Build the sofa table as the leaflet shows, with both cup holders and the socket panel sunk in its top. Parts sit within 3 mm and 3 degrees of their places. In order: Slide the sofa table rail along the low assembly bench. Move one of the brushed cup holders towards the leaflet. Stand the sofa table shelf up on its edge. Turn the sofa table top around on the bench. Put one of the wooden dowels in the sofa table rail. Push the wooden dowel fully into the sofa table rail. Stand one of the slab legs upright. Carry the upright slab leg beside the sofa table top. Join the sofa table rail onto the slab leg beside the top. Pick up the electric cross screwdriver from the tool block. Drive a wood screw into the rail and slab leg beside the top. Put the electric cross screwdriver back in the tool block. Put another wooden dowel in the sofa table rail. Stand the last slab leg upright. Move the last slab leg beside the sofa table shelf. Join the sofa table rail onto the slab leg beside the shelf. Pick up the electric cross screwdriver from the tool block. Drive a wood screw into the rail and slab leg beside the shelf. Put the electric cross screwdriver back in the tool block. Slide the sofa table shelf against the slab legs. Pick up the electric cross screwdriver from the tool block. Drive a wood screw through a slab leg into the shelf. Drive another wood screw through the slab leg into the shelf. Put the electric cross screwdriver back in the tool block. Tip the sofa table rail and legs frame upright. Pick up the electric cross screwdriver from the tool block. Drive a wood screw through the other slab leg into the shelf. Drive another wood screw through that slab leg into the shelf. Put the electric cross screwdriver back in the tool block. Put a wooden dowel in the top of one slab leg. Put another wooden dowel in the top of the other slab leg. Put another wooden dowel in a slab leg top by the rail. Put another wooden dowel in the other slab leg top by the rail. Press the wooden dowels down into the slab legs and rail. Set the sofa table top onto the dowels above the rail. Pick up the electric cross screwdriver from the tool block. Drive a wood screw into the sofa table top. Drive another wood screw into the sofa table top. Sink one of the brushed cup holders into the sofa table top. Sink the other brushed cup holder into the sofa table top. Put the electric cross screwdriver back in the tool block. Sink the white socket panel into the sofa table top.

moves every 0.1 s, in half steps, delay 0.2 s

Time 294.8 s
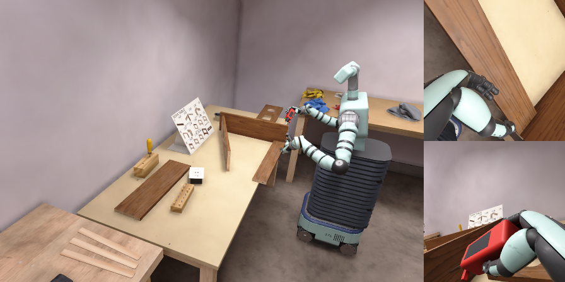C528 R663721794449529419416461539036t503517603i518564606m504566606e769740796 L629737693504518598542410515048t513491604i518431605m504430605e681713593

R498466499516506490500 L486472510485520527500
R498466499516506490500e491478533 L486472510486520525500
R498464499518506491500 L486472510486520525500
R499464497518506491500 L487470508485520527500
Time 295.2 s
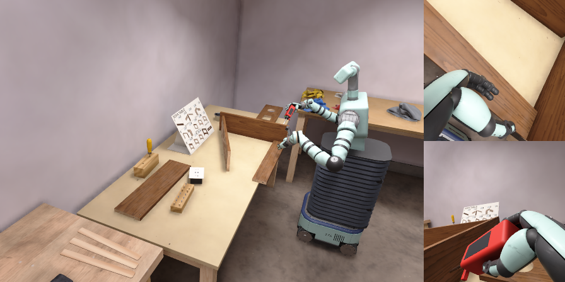C528 R662715794448544426415463538036t503517603i518564606m504566606e770734806 L626732695514531594562423516048t513491604i518431605m504430605e673709594

R497466497516506490500 L487470508485520527500
R496466499516506490500 L486470510483518526500
R498464499518506489500 L487470508483518526500
R499462497518506489500 L487470508483518526500
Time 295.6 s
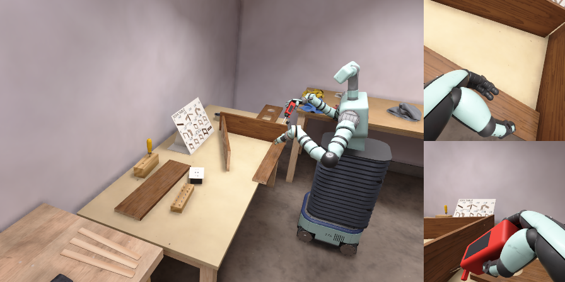C528 R661708794449557435414465537036t503517603i518564606m504566606e767728814 L622726697521545587578439513048t513491604i518431605m504430605e666705597

R497464497518506491500 L487468508483518526500
R497464497518504491500 L486468506483518528500e473486519
R497464497518504489500 L486468506481518527500
R496464499518506489500 L487466508481518525500
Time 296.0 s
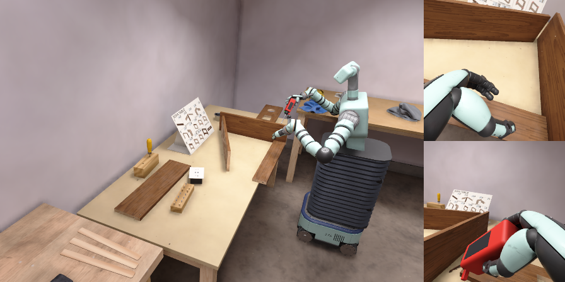C528 R660702794451569447413467537036t503517603i518564606m504566606e762719823 L619721699522560577590458508048t513491604i518431605m504430605e659699599

R496462499518506489500e464444533 L487466506481516525500
R499462497518506489500 L487466506481516525500
R499462497518506489500 L487464506481516525500
R497462497518506489500 L488464505479516525500
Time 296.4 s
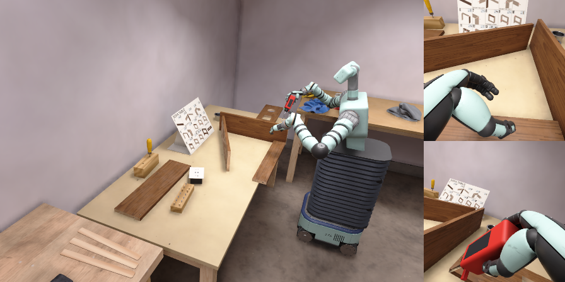C528 R658695795456580459412470536036t503517603i518564606m504566606e755707831 L615714700517575564597478500048t513491604i518431605m504430605e653695603

R497464497518506489500 L488464505477516524500
R497464497518506489500 L488464505479516525500
R497462497518506489500 L488462505479514525500
R497462497518506489500 L488462505477514524500
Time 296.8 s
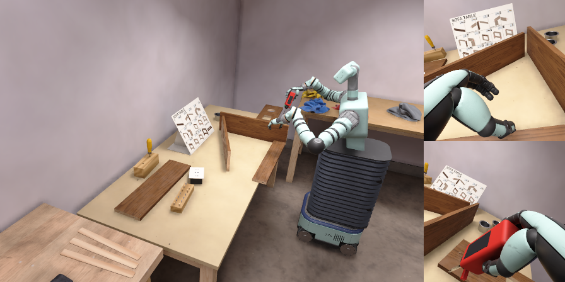C528 R657688795462589473411473536036t503517603i518565606m504566606e748692836 L612708701509587548599496489048t513491604i518431605m504430605e648689607

R496462499518508489500 L490460505477514524500
R497462497518506489500 L491460503477514524500
R497462497518506489500 L491460503476512524500
R495464496518506489500 L491462501476510522500
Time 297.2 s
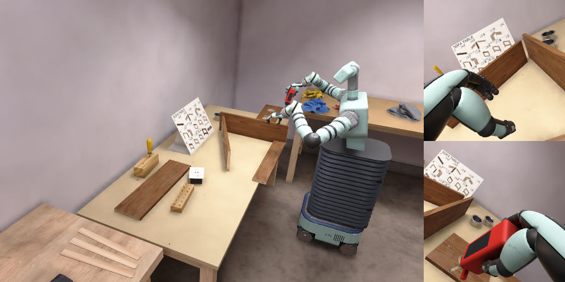C528 R656681795469595488411476537036t504517603i518565606m504566606e740677838 L608700702496595532597512477048t513491604i518431605m504430605e643684612

R497468497516506490500 L493466502481510519500
R499472497513504494500t503524494m500485496 L495472503484508516500
R499478496510502495500 L497478501488506511500
R501484496508502496500 L500486500493504508500
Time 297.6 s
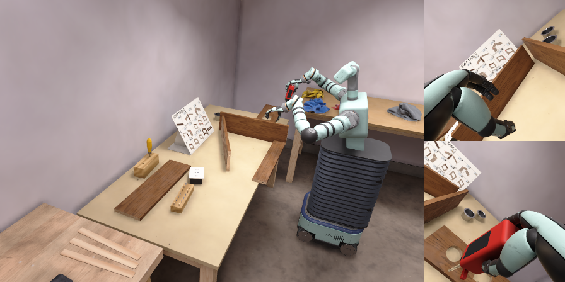C528 R655675795477597501410478538036t504517603i518565606m505566606e732666836 L605693702483597517592522467048t513491604i518431605m504430605e639679616

L501492498
R503494499
L503496499500500500500
hold
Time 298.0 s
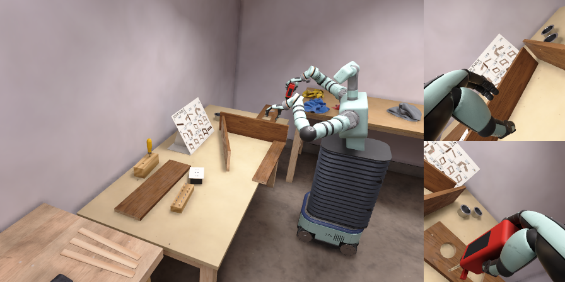C528 R655672795481598508410479539036t504517604i518565606m505566606e729663835 L604690703476596511589526462048t513491604i518431605m504430605e638677618

hold
B501504502
B502511505
B503519507
B504528510
